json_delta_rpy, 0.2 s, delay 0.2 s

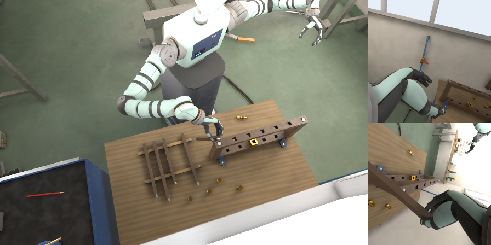R 526 -301 345, 76 -16 -64, 10 99 -14, 11, tips 12 27 105, 18 52 104, 4 51 102. L 409 387 384, 23 -84 -50, -97 -26 0, 56, tips 13 -5 104, 18 -74 106, 4 -74 105. Base. Camera 710 -614 1224, -33 26 -91, 60 80 1

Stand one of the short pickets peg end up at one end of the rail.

{"right": {"position": {"x": 14.9, "y": 39.7, "z": 21.8}, "rotation": {"roll": 1.3, "pitch": -3.5, "yaw": -0.4}, "grip": 0.00}}
